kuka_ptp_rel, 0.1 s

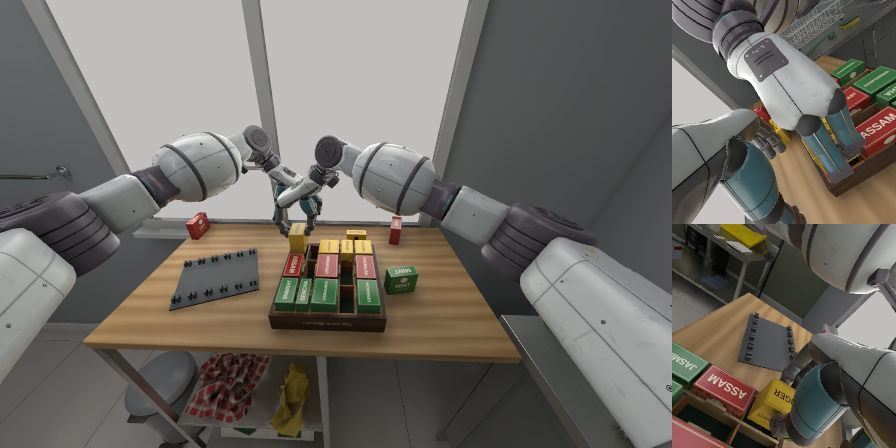R joints 109 17 -74 75 100 -71 -35, 779 139 1048, -2 -1 -100, 0 100 -1, 38, tips 21 28 153, 30 86 155, 6 87 154. L joints 112 33 -77 63 115 -80 -64, 869 154 1051, 1 0 -100, 2 100 0, 90, tips 21 -2 154, 30 -113 155, 6 -113 155. Torso joints 446. Base. Head 2 32. Camera 222 3 1423, 85 3 -53, 3 -100 0

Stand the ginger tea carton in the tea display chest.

R: PTP_REL {A1 -0.39, A2 0.02, A3 -0.04, A4 0.04, A5 -0.27, A6 0.22, A7 -0.13}
R: GRIP(23.6)
L: GRIP(90.3)
